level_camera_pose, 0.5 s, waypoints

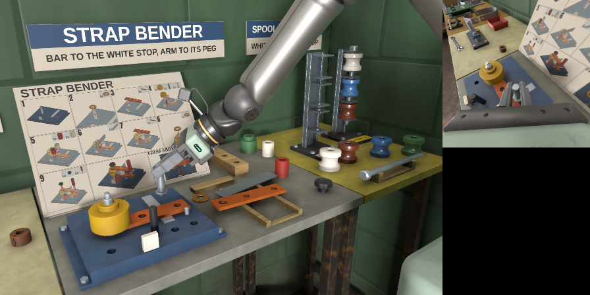R -136 286 683, -80 60 -4, -4 0 100, 14. Camera 404, -1 33 94, 100 2 0
R466571421420560496496500600014

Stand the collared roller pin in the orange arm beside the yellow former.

R458574408421560490487500599010
